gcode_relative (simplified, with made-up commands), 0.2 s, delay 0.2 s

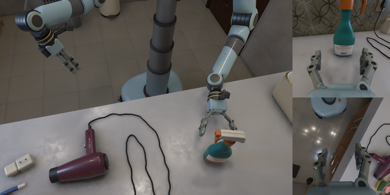R 522 -161 129, -18 30 -94, 27 93 24, 78. L 453 482 61, 86 47 -19, 47 -88 0, 104. Camera 884 395 797, -49 -26 -83, -52 86 3

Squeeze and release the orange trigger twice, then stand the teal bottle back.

T2 G91 G1 X18.1 Y4.8 Z-0.5
